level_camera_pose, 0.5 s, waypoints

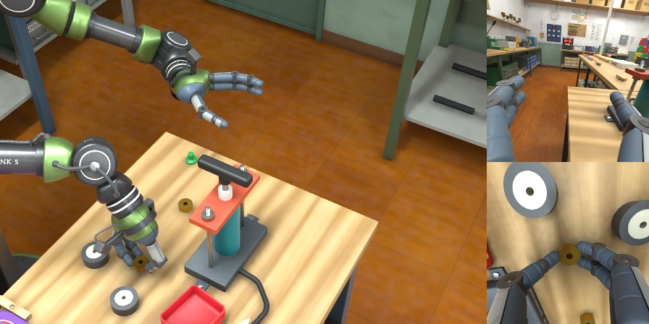R -188 984 711, 0 100 0, -81 0 58, 22, tips 0 -19 144, 12 20 146, -12 19 146. L -8 855 1008, 85 0 -53, -53 0 -85, 118, tips 0 69 146, 12 -67 147, -12 -67 147. Base. Camera 1003, 0 71 70, 100 0 0
R453746428500600500419500558022t500500500i500500500m500500500 L498714502585500447447500415118t500500500i500500500m500500500 B500500500

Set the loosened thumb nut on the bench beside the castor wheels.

R453739427500600500420500560047t500484501i500513500m500513501 L494715495585500447447500415079t500478499i500522499m500522499
